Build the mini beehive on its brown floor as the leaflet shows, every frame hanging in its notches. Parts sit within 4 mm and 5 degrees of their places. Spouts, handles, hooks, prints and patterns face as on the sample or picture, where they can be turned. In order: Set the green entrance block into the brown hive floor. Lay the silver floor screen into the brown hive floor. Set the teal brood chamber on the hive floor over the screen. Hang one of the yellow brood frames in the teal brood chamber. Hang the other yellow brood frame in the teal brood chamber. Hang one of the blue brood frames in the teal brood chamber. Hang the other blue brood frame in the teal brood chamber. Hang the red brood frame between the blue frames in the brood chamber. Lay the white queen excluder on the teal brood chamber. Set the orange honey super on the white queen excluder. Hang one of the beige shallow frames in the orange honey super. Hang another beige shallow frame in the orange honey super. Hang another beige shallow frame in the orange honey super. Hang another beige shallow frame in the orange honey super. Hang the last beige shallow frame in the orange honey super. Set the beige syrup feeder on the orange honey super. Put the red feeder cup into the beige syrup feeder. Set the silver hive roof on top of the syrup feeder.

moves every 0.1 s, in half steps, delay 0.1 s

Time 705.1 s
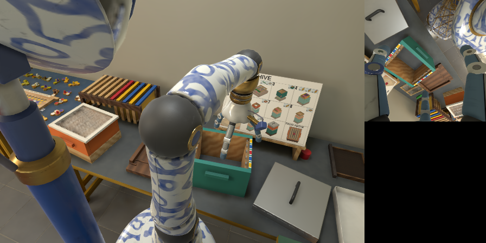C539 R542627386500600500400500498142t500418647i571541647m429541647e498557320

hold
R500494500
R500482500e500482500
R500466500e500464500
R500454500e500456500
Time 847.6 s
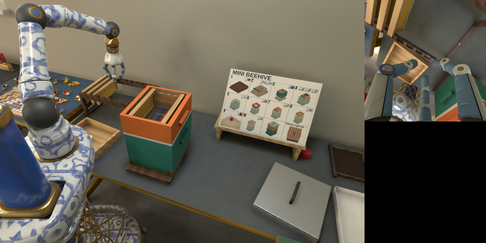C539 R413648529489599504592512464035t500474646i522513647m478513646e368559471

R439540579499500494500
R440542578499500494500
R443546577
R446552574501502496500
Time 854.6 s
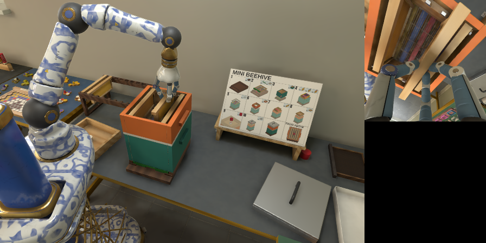C539 R486634455490599504594510466018t500478646i511509644m488509644e412554456

R500536500
R500528500t500507498i496495498m504496498
R499516502t500502499i499498499m501499499
R500506500t500499500i501500500m499500500
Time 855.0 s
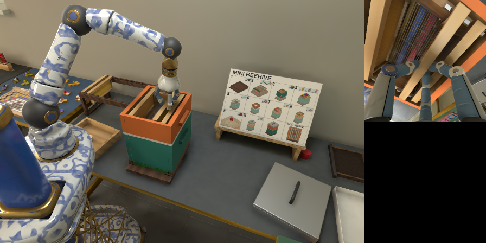C539 R486642455490599504594510466018t500478647i511510645m488509644e414556457

Rt500499500i501501500m499501500
Rt500499500i502501500m498501500
Rt500499499m497501500
Ri502501500
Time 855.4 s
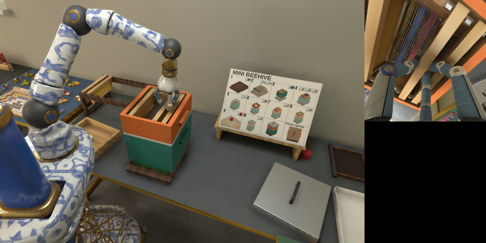C539 R486642455491599504594510466022t500476647i513510645m487510644e414556458

Ri502501500m498501500
R500498500m498502501
R500488500502500501500
R497474500t500499500i502502500m497502501
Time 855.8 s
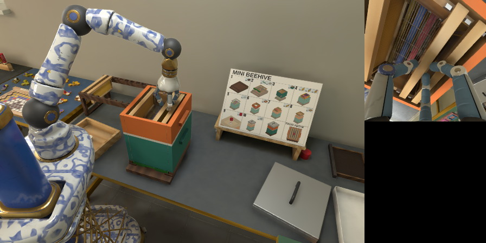C539 R486641455491599504594510466024t500475646i514511644m485511644e414556458

R494456505t500500501i505502501m496501501
R486440515i506502502m495501502
R463446535i506501502
R438462558t500499500m497501501
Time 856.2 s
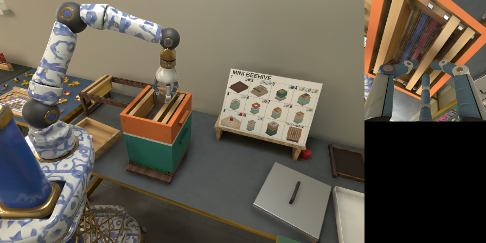C539 R484631457490599505594511466031t500475647i519513646m481512646e411553455

R424480573t500499500e432478503
R420492578m498500500
R420502578i501500500
R419506579500502500500
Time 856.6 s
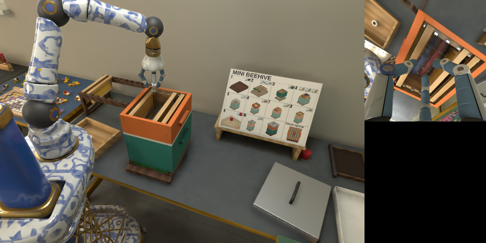C539 R468628473491599505594510467034t500474647i521513646m478513646e398548455

R419510579
R419512576500500500500
R422520576500500500500
R423526574
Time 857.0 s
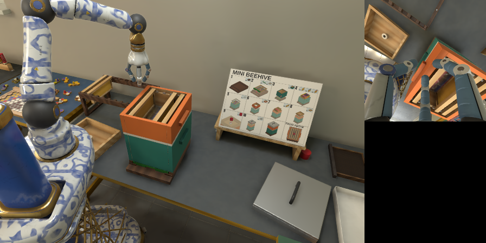C539 R451630490491600504594509466035t500474647i522513646m478513646e386546455

R424532576500500500500
R424536576e460518530
R424536576500502500500
R424534576
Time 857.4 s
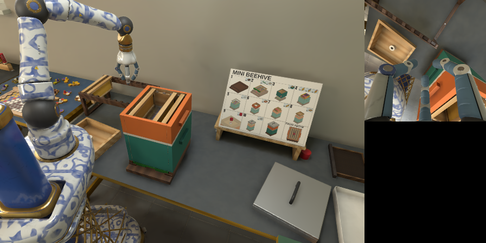C539 R435638506492600503593509465035t500474647i522513646m478513646e378549459

R426534577
R426534577501500498500
R426534577
R424534576
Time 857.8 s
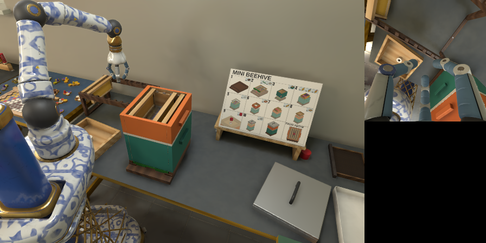C539 R419645523493600503593507465035t500474647i522513646m478513646e370554466

R426536574500502500500
R427536575
R426538577
R427538575
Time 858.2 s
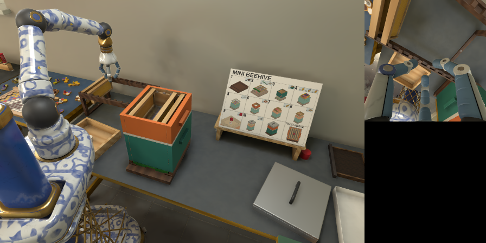C539 R404653540494600502593506464035t500474647i522513646m478513646e364563474

R428540574503500500500e472558537
R428542574
R431546571501502498500
R437548565
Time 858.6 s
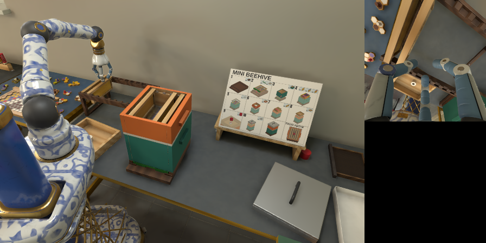C539 R388662556494600502593506463035t500474647i522513646m478513646e358575483

R455544549
R475536529
R490520513
hold
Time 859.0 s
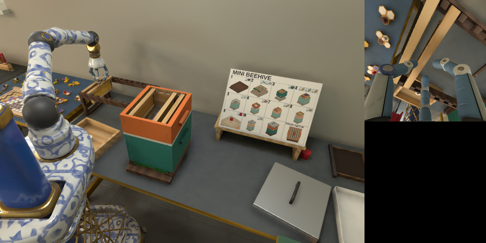C539 R380670565495600502593505463035t500474647i522513646m478513646e357587489

hold
hold
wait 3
R502498501
hold
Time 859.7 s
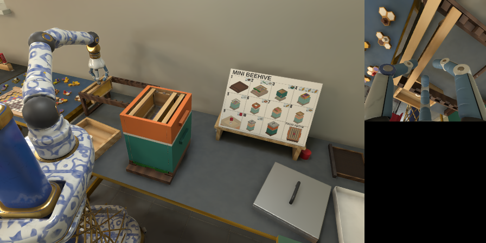C539 R380670565495600503593506463035t500474647i522513646m478513646e357588489

hold
hold
R500510500
R502520501
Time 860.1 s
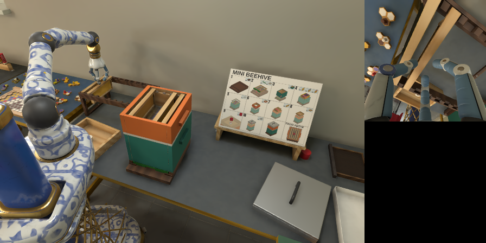C539 R380671565495600503593506463035t500474647i522513646m478513646e358588489

R502530501500500497500
R501532498t500503500i498499500m502499500
R501522498t500505500i496498500m504498500
R500508500t500505500
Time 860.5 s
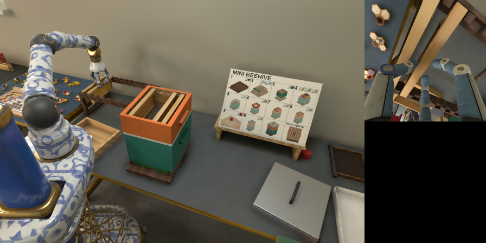C539 R380677565496600502593504463033t500475647i521513646m478512646e357590490

R500502500t500506500i496497500m504498500
Rt500500499i496497500m504498500
Rt500499499i496497500m504497500
Rt500504499i498498499m502498499
Rt500509498i495497497m505497497
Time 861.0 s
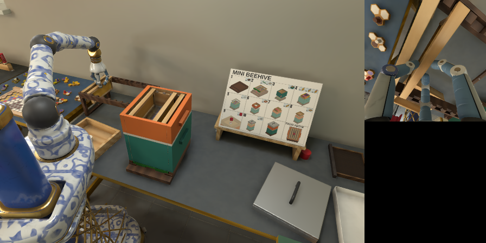C539 R380677565496600502593504463026t500477647i517510647m483510647e357591490

Rt500513496i492495495m508495495
Ri490493494m509494495
R500500500i491493495
hold
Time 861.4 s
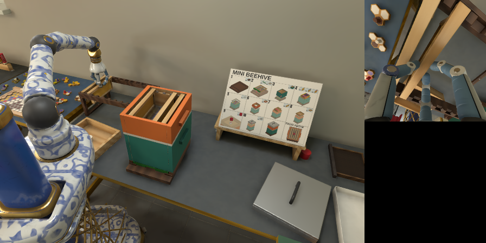C539 R380677566496600502593505463021t500480647i514510645m486511645e357591490

hold
R501486498
R501466498499500502500
R501436498
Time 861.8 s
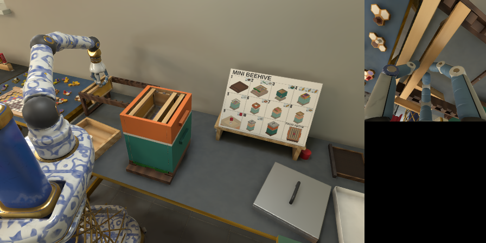C539 R380677565496600502593505463019t500479647i512510645m487510645e357590490

R501412498
R501400498
R508400493
R526412472e502452474
